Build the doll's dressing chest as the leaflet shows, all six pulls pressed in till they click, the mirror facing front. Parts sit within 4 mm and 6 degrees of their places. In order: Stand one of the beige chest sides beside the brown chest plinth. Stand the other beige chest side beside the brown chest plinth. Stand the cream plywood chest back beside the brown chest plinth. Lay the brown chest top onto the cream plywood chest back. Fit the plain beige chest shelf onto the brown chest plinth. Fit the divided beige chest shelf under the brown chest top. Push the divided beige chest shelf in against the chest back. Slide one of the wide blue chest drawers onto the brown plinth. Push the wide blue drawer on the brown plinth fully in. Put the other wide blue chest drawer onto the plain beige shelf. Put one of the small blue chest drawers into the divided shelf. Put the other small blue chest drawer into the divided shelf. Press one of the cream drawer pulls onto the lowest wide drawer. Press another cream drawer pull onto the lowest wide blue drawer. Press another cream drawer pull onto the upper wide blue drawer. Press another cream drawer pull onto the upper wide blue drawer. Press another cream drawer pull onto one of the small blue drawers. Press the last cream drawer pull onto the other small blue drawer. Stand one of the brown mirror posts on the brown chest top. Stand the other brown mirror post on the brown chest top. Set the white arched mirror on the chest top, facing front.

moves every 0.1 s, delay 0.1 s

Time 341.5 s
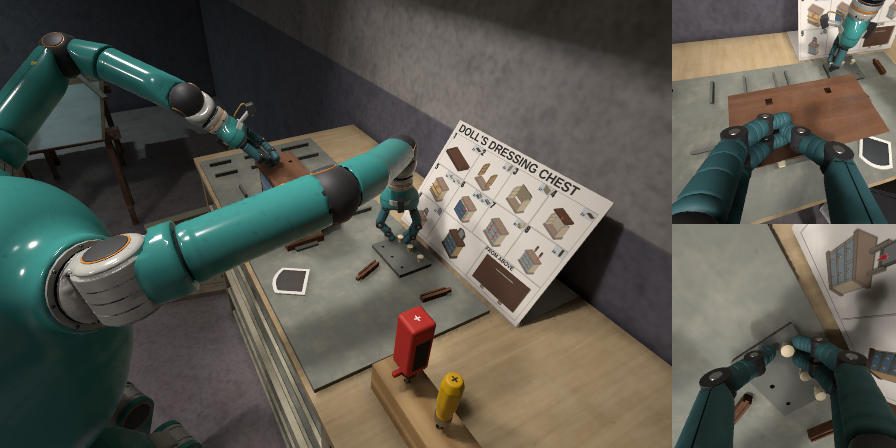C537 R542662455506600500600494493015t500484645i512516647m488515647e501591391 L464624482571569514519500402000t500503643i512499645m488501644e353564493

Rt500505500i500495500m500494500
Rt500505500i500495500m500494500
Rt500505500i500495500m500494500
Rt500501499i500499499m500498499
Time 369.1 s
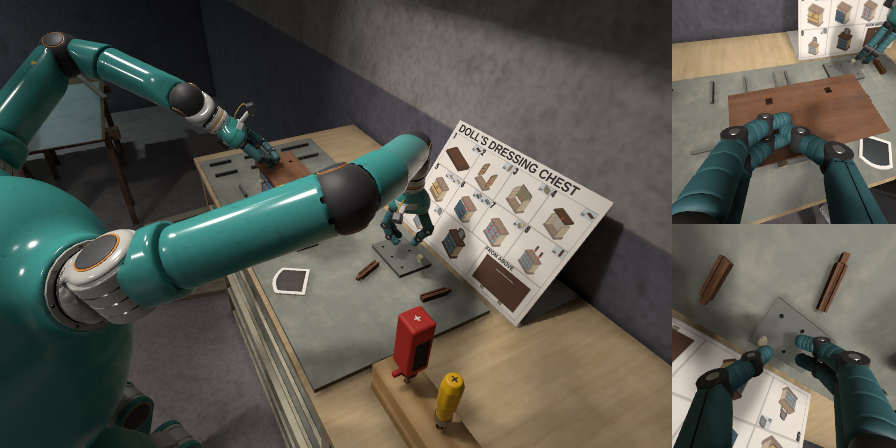C537 R546649437500600507411497545024t500479646i512520647m488520646e505580373 L464624482571570514519500402000t500503643i512499645m488502644e353564493

R523514500498510507500
R512516500
R504514500500502500500
R502507500 L500500500
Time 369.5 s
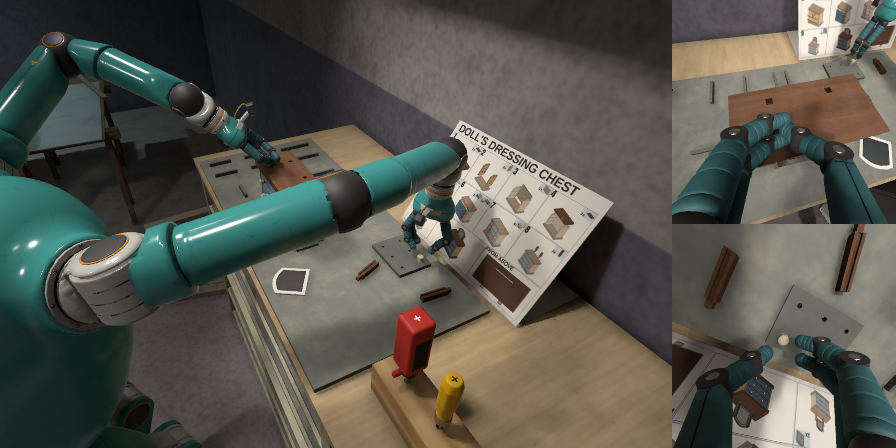C537 R553655437492599506417490555024t500479646i512520647m488520646e505589382 L464624482571570514519500402000t500503643i512499645m488502644e353564493

hold
R501500500
hold
hold
L501501500
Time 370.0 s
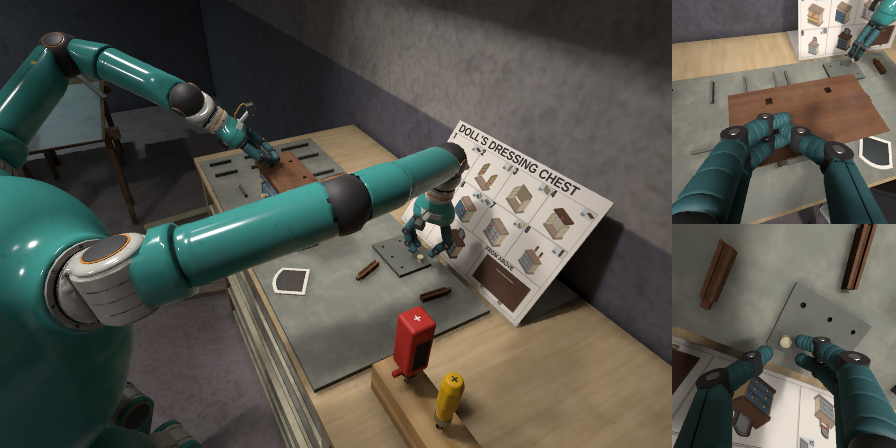C537 R553656437492600506417490555024t500479646i512520647m488520646e505589382 L464624482571569514519500402000t500503643i512499645m488501644e353564493

hold
L500501500
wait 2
R499505500
R499511500
R499514500
R500512500
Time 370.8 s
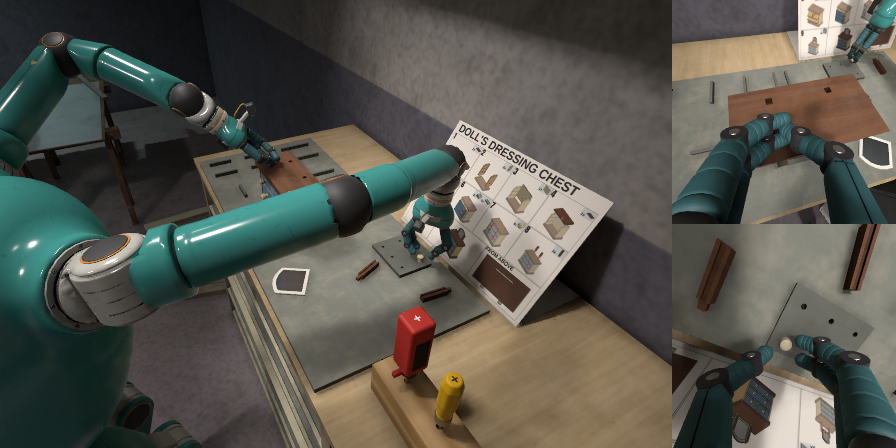C537 R553659437492600506417490555024t500479646i512520647m488520646e505591381 L464624482571569514519500402000t500503643i512499645m488502644e353564493

R500507500
hold
hold
hold
hold
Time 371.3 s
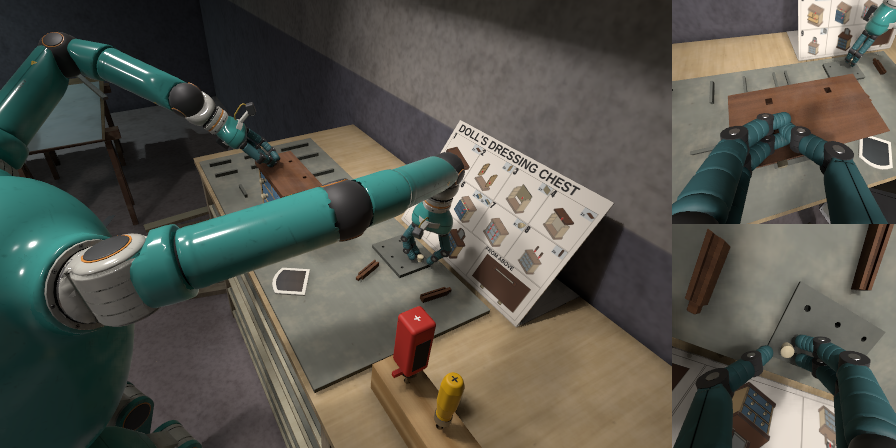C537 R553662437492600506417490555024t500479646i512520647m488520646e505592381 L464624482571569514519500402000t500503643i512499645m488502644e353564493

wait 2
Rt500505500i500495500m500496500
hold
Rt500505500i500494500m500496500
R500501500t500505500i500494500m500496500
Rt500505500i500494500m500496500
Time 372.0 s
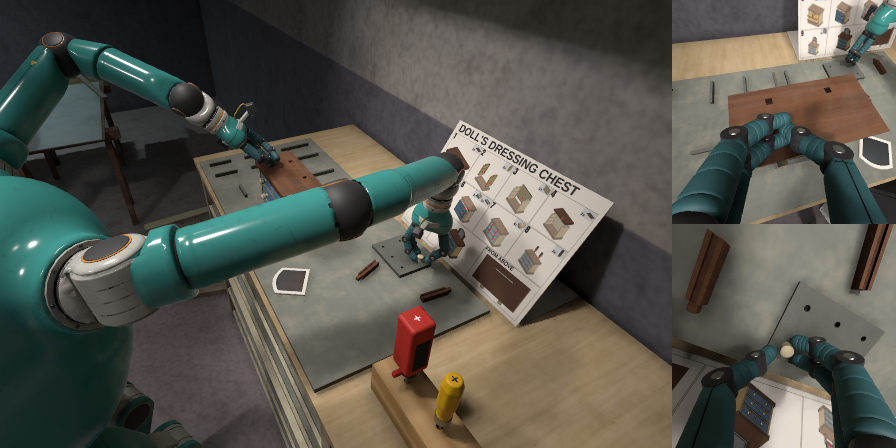C537 R553662437492600506417490555013t500485646i512514647m488515646e506592381 L464624482571569514519500402000t500503643i512499645m488502644e353564493

Rt500505500i500494500m500496500
Rt500505500i500494500m500496500
Rt500500499i500499499m500496500
Rt500502499i500497499m500499500
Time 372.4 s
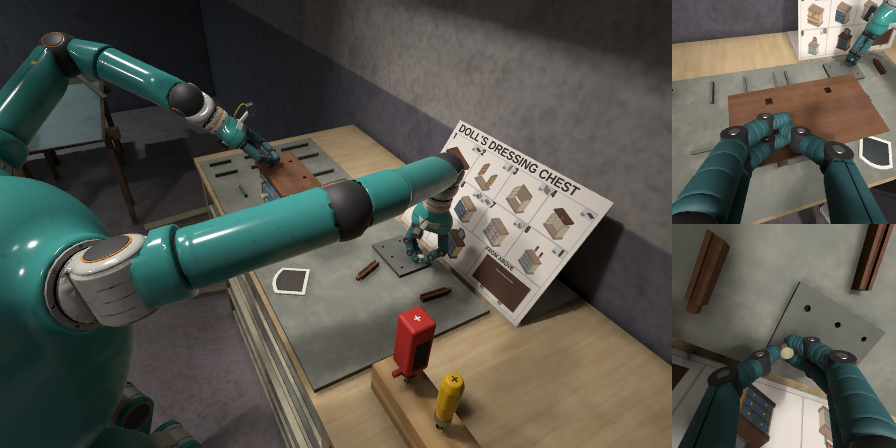C537 R553662437492600506417490555006t500488646i512510648m488512647e506592381 L464624482571569514519500402000t500503643i512499645m488501644e353564493

Rt500506497i500495497m500498498
Rt500510496i500493497m500496498
Rt500510496i500492497m500495498
Rm500494498
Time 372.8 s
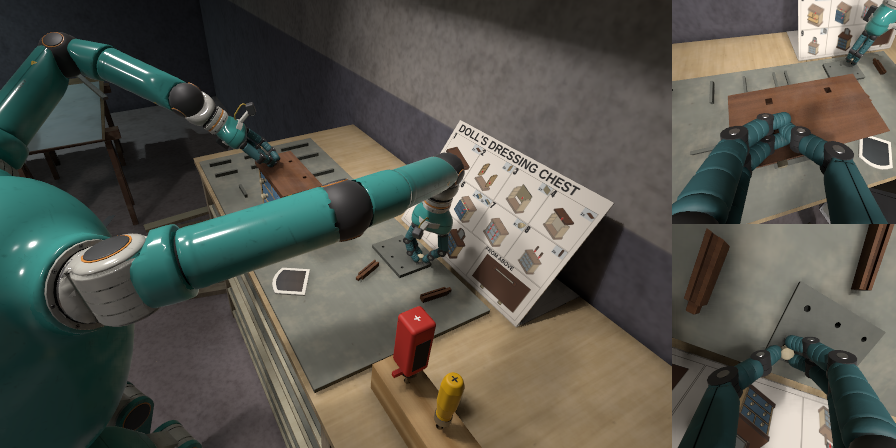C537 R553662437492600506417490555004t500490645i512509646m488512646e506592381 L464624482571569514519500402000t500503643i512499645m488502644e353564493

Rt500507497
hold
R500498500
R500496500t500505498i500495498m500497499
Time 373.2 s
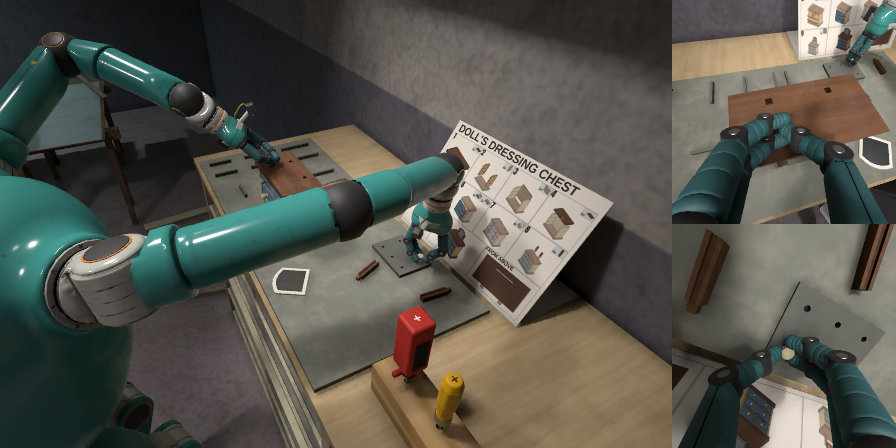C537 R553662437492600506417490555003t500490645i512509647m488512646e506592381 L464624482571569514519500402000t500503643i512499645m488502644e353564493

R500490501e498492502
R499482501500499499500
R493476502500495497500
R482476503501489493500
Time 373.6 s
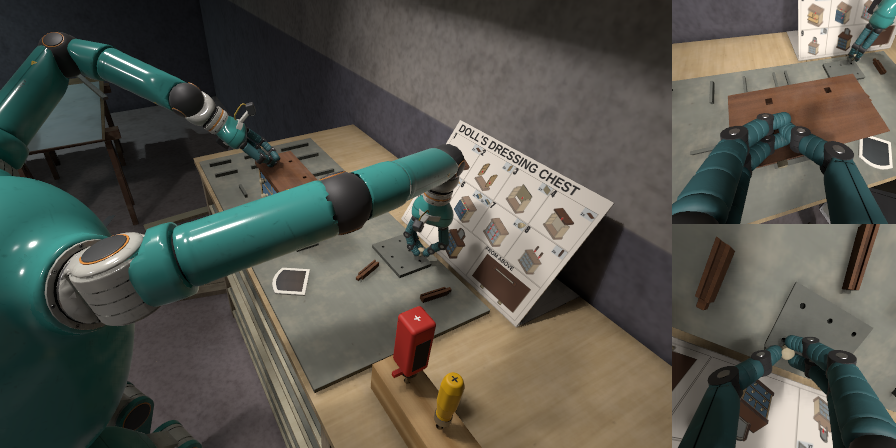C537 R552655437494600506415492553004t500490645i512509647m488512646e505586380 L464624482571569514519500402000t500503643i512499645m488502644e353564493

R472476505502484489500
R464475506503480487500
R459474507502477485500e495471467
R452471509501473482500e493473473
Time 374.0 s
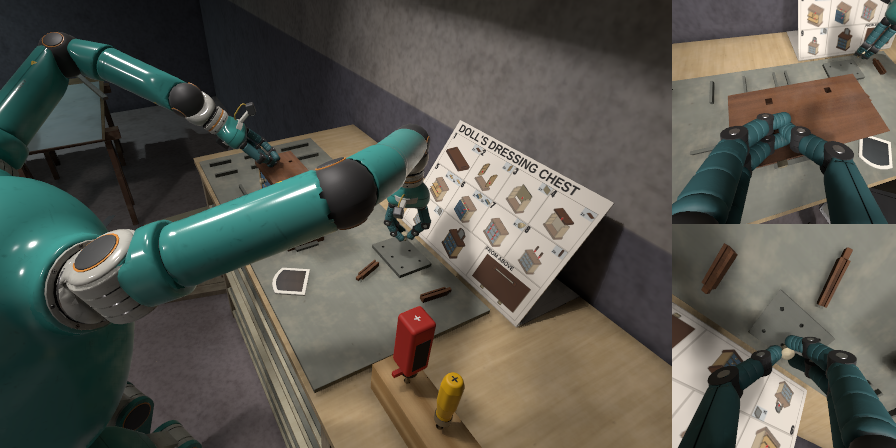C537 R538644440512599510404509527004t500490645i512509647m488512646e504573365 L464624482571569514519500402000t500503643i512499645m488502644e353564493

R447467510500470480500e492476478
R445466510499470479500
R444466510497471478500e493485496
R444467510494472476500e492485507
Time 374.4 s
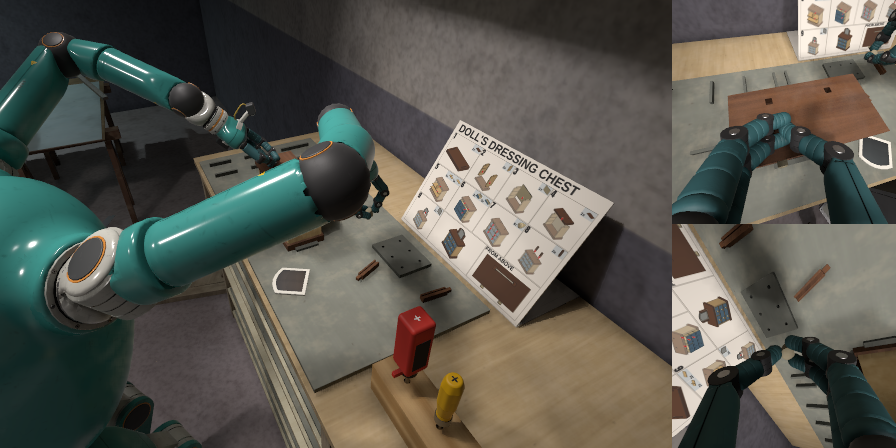C537 R516629444537591519410540485004t500490645i512509647m488512646e501564359 L464624482571569514519500402000t500503643i512499645m488502644e353564493

R445467511492473476500m500495498e491485517
R445467511490474475500t500506498i500494498e489485527
R445467511489475474500t500507498m500494498e485484534
R446467511487477474500t500507497
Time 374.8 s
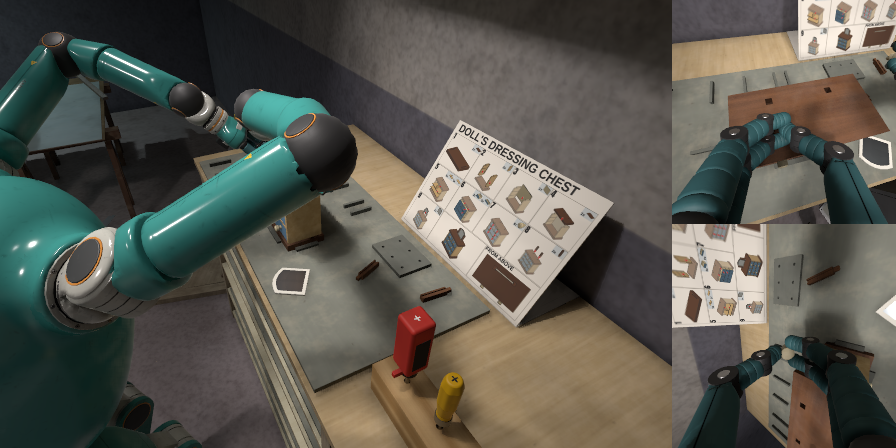C537 R493614448560575528444564448004t500490645i512509647m488512646e496558369 L464624482571569514519500402000t500503643i512499645m488502644e353564493

R447469510485479474500t500508497i500493498
R450476510484481473500t500506497i500494498m500495498
R454487509483483472500t500505498i500495498m500496498
R461503508482485472500e453485549
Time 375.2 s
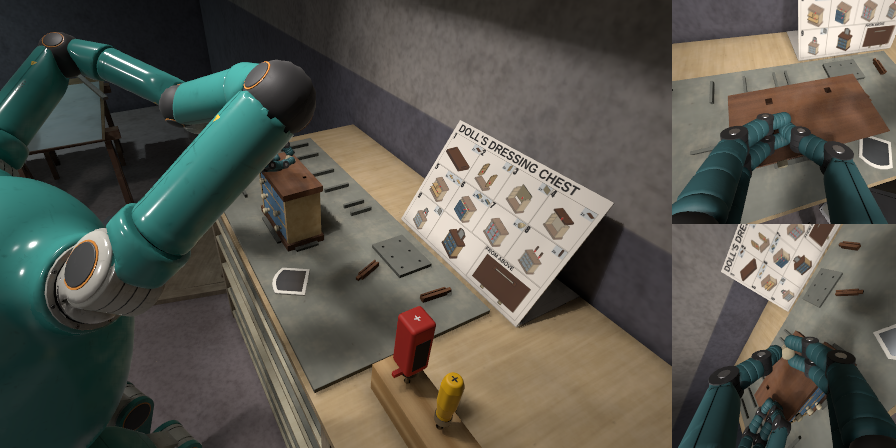C537 R472604452578553533490563423003t500490645i512509647m488511646e480547388 L464624482571570514519500402000t500503643i512499645m488502644e353564493

R467520507480487472500e447492551
R475538505479489472500e444508557
R480551503479491472500e445523560
R484556503480492473500e438534558
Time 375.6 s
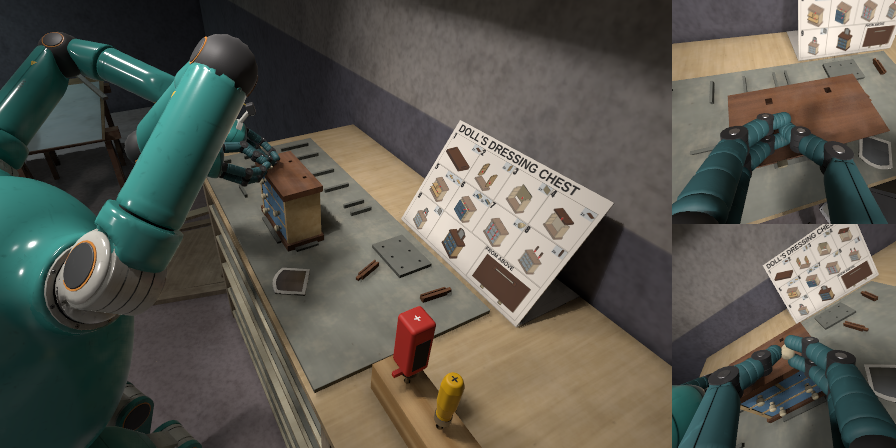C537 R461617454590528534525533409004t500490645i512509647m488512646e457549412 L464624482571569514519500402000t500503643i512499645m488502644e353564493

R487555503482493475500e434538549
R493544504485494480500e445533533
R501532505489496487500t500507497i500494497e467528520
R509517506494498494500t500508496i500493497m500495498
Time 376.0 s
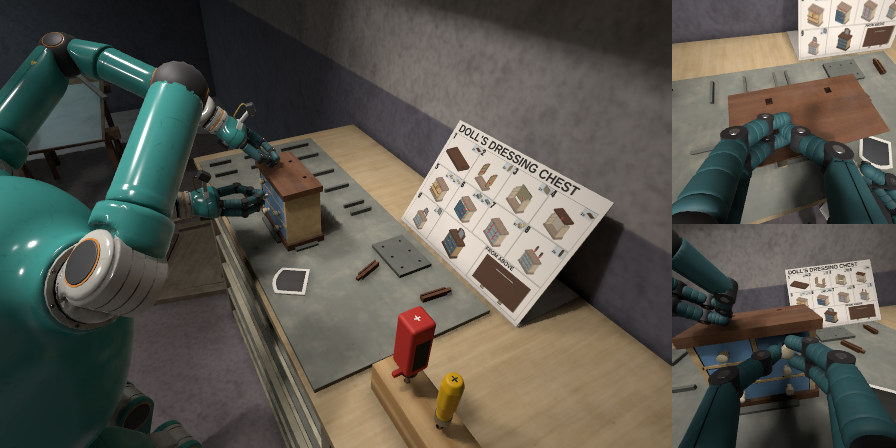C537 R458636456592508538538502407003t500490645i512509647m488512646e435564428 L464624482571569514519500402000t500503643i512499645m488502644e353564493

R512506506t500506498i500495498m500497499
R509500504500500500500
R503500502t500505498m500496499
hold
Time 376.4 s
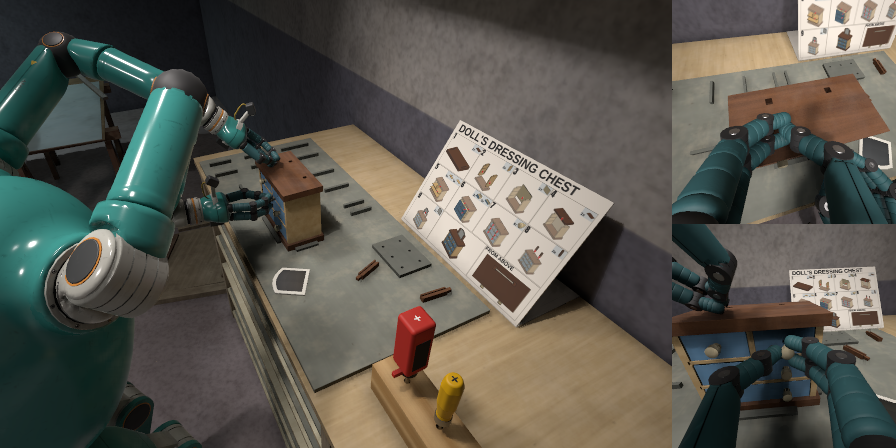C537 R461637458592507538538500408004t500490645i512509647m488512646e436565429 L464624482571569514519500402000t500503643i512499645m488502644e353564493

hold
hold
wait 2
R500500500501499499500
R501501501502498496500
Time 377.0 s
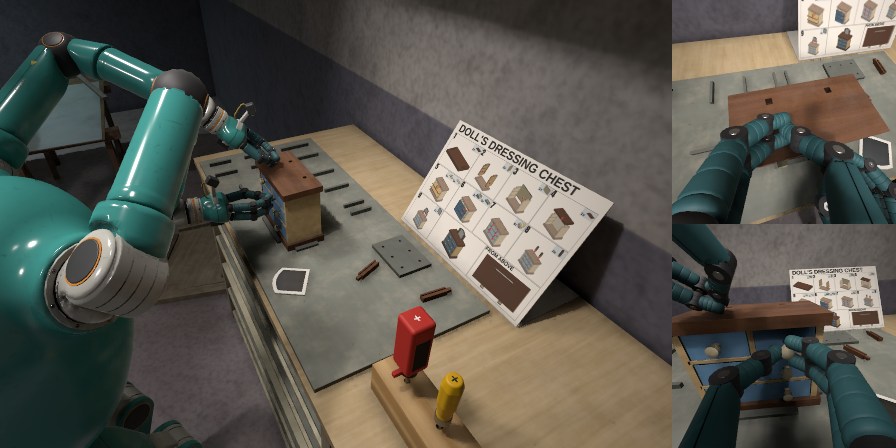C537 R461637458592506539539501408004t500490645i512509647m488512646e436565429 L464624482571569514519500402000t500503643i512499645m488502644e353564493

R502501502502498496500
R502500502501499498500
R503500501
R503501501
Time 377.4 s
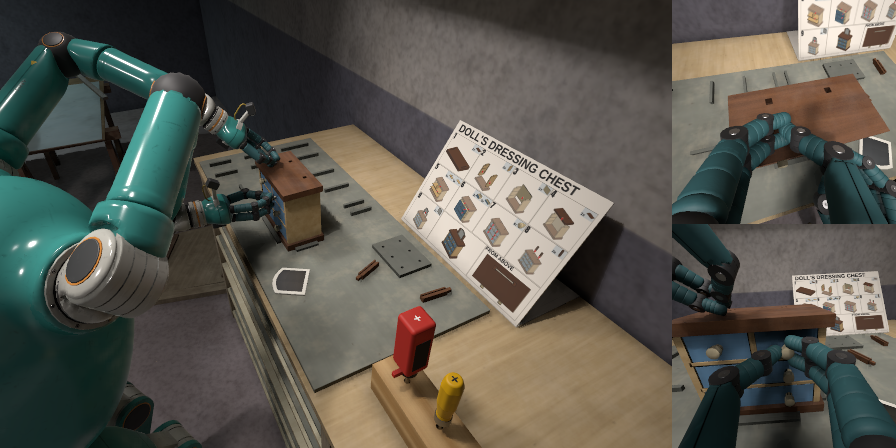C537 R462637459591502540540500409004t500490645i512509647m488512646e435567429 L464624482571569514519500402000t500503643i512499645m488502644e353564493

R503500502
R504500502
R504500502
R504500502
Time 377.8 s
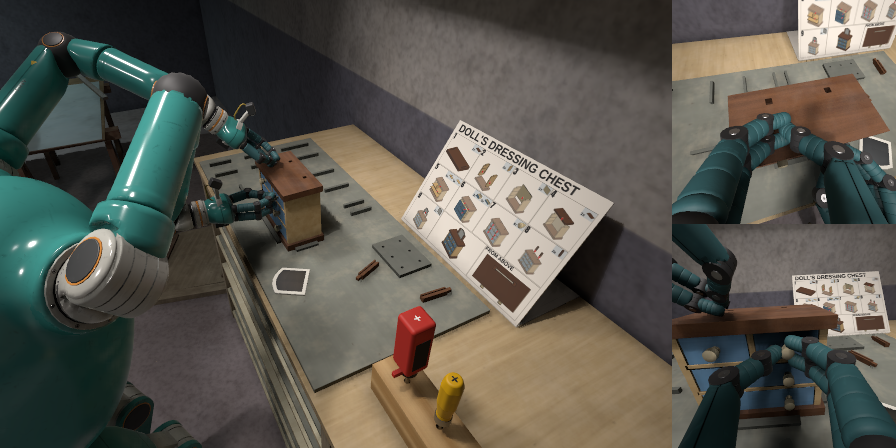C537 R464637459592502540540500408004t500490645i512509647m488512646e436567429 L464624482571569514519500402000t500503643i512499645m488502644e353564493

R504500502
R503500502
R503500502
R504500502t500507497m500495498
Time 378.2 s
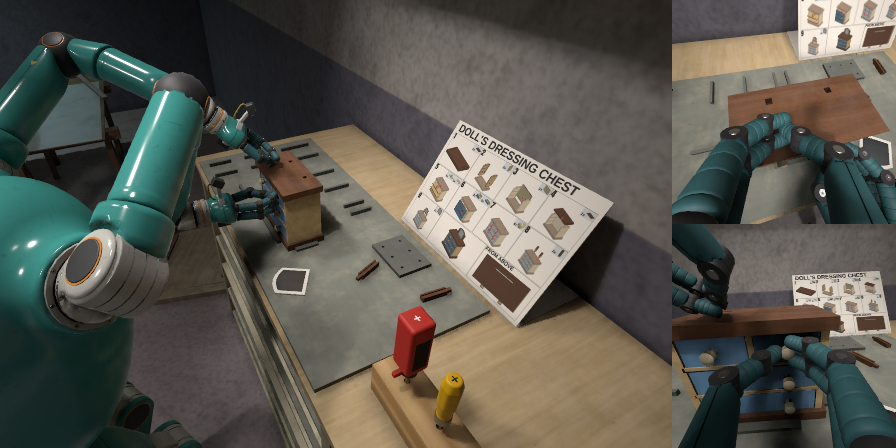C537 R464637460592502540540501408003t500490645i512509647m488512646e437567429 L464624482571569514519501402000t500503643i512499645m488501644e353564493

R500500500i500494498m500494498
Rt500508497
hold
hold
hold
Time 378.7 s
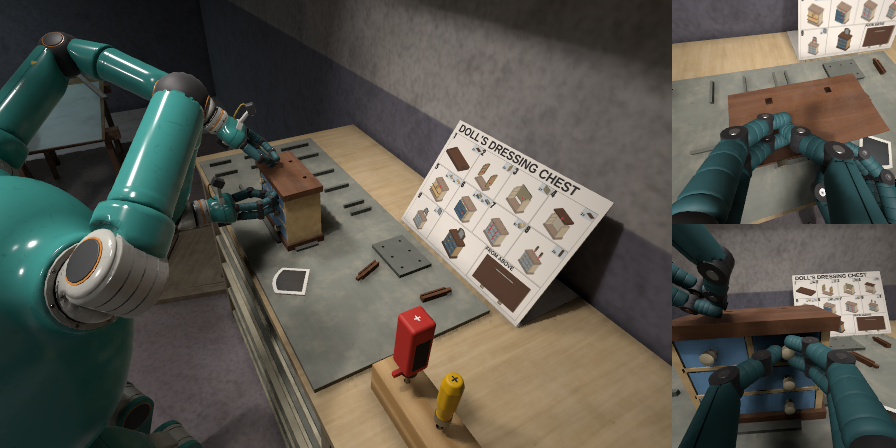C537 R464637460592502540540501408005t500489645i512509647m488512646e437566429 L464624482571570514519500402000t500503643i512499645m488502644e353564493

hold
Rt500505497i500495498m500495498
Rt500502499i500499499m500499499
Rt500499500i500501500m500501500
Rt500498500i500503500m500503500
R500501500t500497500i500504500m500504500
Rt500495500i500506500m500505500
Rt500490500i500512500m500510500
Ri500511499m500506500
